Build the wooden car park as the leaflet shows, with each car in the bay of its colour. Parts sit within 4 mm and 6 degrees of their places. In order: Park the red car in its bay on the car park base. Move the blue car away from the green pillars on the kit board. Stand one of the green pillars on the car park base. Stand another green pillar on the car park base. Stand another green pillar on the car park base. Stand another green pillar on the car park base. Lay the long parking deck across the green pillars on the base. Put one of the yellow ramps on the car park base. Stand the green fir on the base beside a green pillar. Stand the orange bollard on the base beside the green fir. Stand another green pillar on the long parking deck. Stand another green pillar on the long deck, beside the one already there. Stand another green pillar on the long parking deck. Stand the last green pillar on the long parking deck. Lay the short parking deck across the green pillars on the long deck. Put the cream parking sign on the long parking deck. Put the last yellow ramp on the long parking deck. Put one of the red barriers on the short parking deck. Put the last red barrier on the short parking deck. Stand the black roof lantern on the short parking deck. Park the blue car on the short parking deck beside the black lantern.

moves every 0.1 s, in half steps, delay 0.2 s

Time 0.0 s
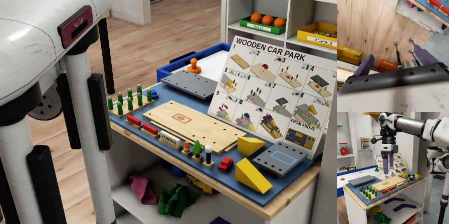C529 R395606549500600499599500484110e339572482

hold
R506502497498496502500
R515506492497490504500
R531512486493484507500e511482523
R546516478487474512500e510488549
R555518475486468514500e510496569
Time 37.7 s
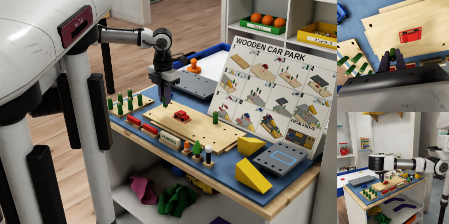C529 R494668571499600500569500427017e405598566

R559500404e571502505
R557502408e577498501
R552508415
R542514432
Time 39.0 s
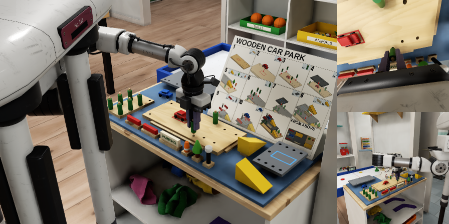C529 R516673537499600500569500427017e432601567

R498512500
R498512500
R500512500
R500512500
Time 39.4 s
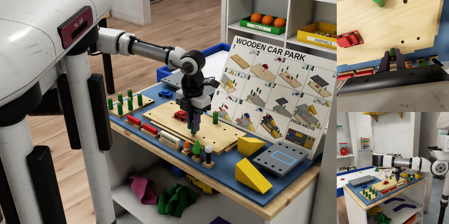C529 R515675537499600500569500427017e432602567

R500510500
hold
hold
R500502500500500500517
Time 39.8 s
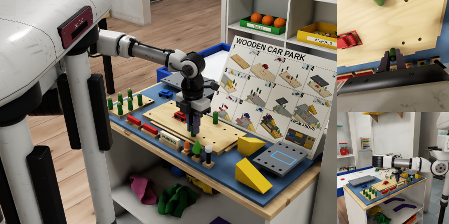C529 R515677537499600500569500427017e432604567

hold
hold
hold
hold
hold
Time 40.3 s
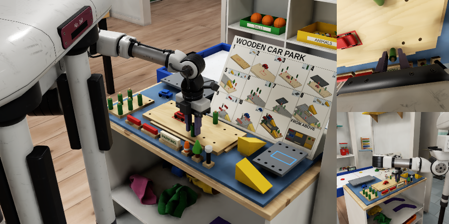C529 R515678537500600500569500427034e432604567

R500496500
R500482500e498486500
R500464502e500472498
R495444507
R486436516
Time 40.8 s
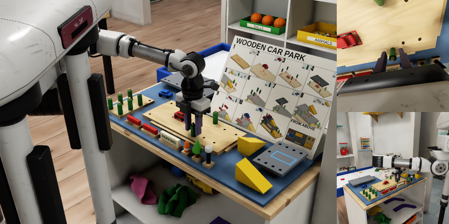C529 R515676537500600500569500427034e432603567

R469450540
R449476563
R437492578e417496500
R431496583e415492494
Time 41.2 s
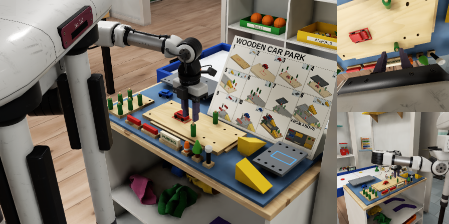C529 R512665541500600500569500427034e426597567

R432498585
R430498585
R432496585
R432496585e438500485
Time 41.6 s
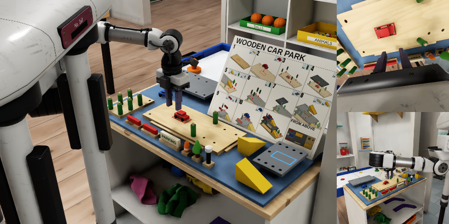C529 R500664555500600499569500427034e409596566

R432496585e442494483
R430498585
R432498585
R432496585
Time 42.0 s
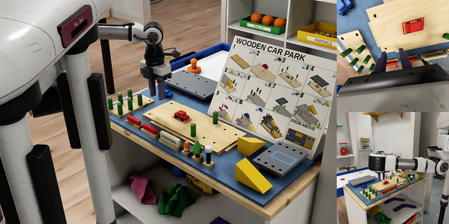C529 R484662575500600499569500427034e395596563

R431496583e466500486
R431498583e472496487
R437502578
R446510567
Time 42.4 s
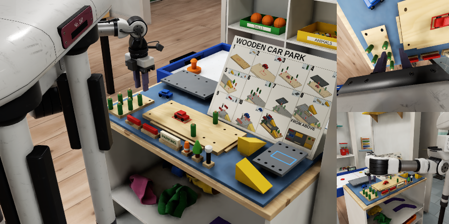C529 R469662593500600499569499427034e386598560

R467522542
R484530520
R495522507
hold
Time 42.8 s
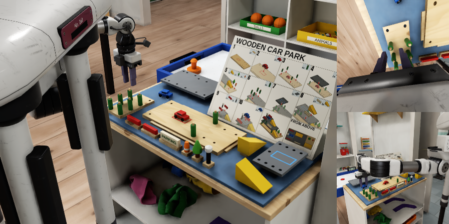C529 R458664606500600499569499427034e382599558

hold
hold
R500512500
R500524500
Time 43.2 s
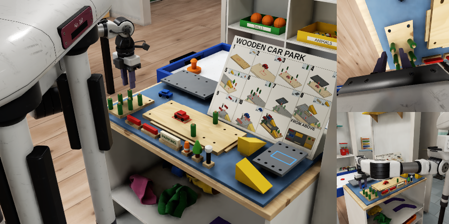C529 R458667607500600499569500427034e382601558

R502540500e502512502
R502546500
R500542498
R500530498
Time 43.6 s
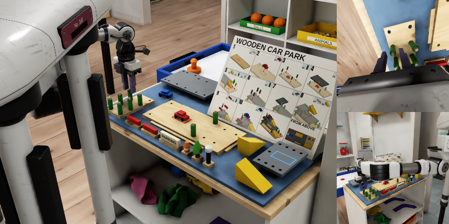C529 R458673607500600500569500427034e382603559

R500516500
hold
hold
R500500500500500502466
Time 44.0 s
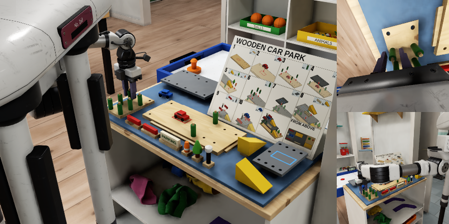C529 R458678607500600500569500427034e383606559

hold
R500500500500500500500
hold
hold
hold
